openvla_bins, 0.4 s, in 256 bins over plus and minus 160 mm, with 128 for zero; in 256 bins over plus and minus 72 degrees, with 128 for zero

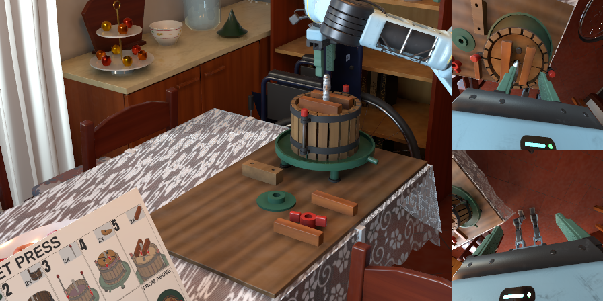R 646 -450 2083, 3 91 42, 80 -27 54, 110. L 266 -220 1949, 6 91 41, 61 -36 71, 46. Base. Camera 906, -3 -91 -42

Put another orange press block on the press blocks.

128 128 128 128 128 128 255 123 147 70 129 129 129 106 128 128 128
